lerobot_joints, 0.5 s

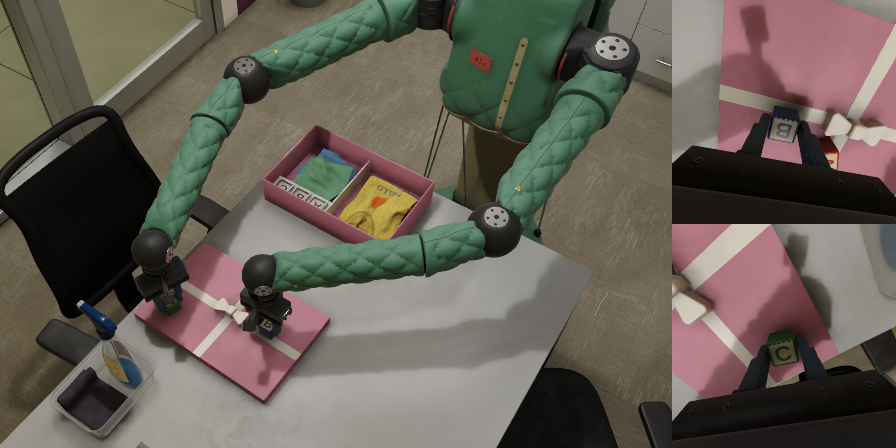R joints 85 30 -94 48 -89 81 -53, 1050 -369 816, 0 0 -100, 94 -34 0, 39. L joints 82 2 -89 52 83 -85 52, 969 -135 816, 1 0 -100, 3 -100 0, 39. Torso joints 605. Base. Camera 1609 476 2324, -51 -34 -79, -56 83 1
{"right_j1.pos": 84.9, "right_j2.pos": 30.1, "right_j3.pos": -94.5, "right_j4.pos": 47.6, "right_j5.pos": -88.7, "right_j6.pos": 81.3, "right_j7.pos": -52.6, "right_grip.pos": 36, "left_j1.pos": 82.1, "left_j2.pos": 2.2, "left_j3.pos": -89.2, "left_j4.pos": 52.1, "left_j5.pos": 82.7, "left_j6.pos": -84.7, "left_j7.pos": 51.9, "left_grip.pos": 36, "t1.pos": 604.6, "forward.pos": 0.0, "left.pos": 0.0, "turn_left.pos": 0.0}

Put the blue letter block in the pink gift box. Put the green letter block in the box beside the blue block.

{"right_j1.pos": 84.9, "right_j2.pos": 30.1, "right_j3.pos": -94.4, "right_j4.pos": 47.6, "right_j5.pos": -88.7, "right_j6.pos": 81.3, "right_j7.pos": -52.7, "right_grip.pos": 0, "left_j1.pos": 82.1, "left_j2.pos": 2.2, "left_j3.pos": -89.1, "left_j4.pos": 52.1, "left_j5.pos": 82.8, "left_j6.pos": -84.8, "left_j7.pos": 51.8, "left_grip.pos": 0, "t1.pos": 604.6, "forward.pos": 0.1, "left.pos": 0.0, "turn_left.pos": 0.0}
